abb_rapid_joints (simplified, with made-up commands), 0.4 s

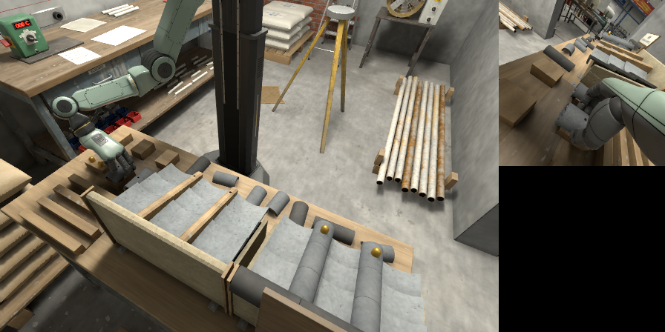R joints 14 29 61 35 -101 -107, 601 -19 61, 0 0 -100, -11 99 0, 45, tips 19 24 149, 31 89 150, 8 88 149, -13 49 73. Torso joints 715. Base. Camera 905 739 788, -59 -37 -72, -56 83 3
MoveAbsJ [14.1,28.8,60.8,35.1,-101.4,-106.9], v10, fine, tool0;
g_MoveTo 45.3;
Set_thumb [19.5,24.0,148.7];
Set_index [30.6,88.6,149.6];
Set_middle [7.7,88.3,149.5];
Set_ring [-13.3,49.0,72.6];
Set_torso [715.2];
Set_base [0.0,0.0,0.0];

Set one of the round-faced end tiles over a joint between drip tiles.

MoveAbsJ [10.7,22.2,80.7,38.3,-107.5,-97.7], v200, fine, tool0;
g_MoveTo 30.8;
Set_thumb [20.6,42.9,144.7];
Set_index [29.7,79.1,147.9];
Set_middle [7.8,78.4,147.5];
Set_ring [-13.3,50.8,68.2];
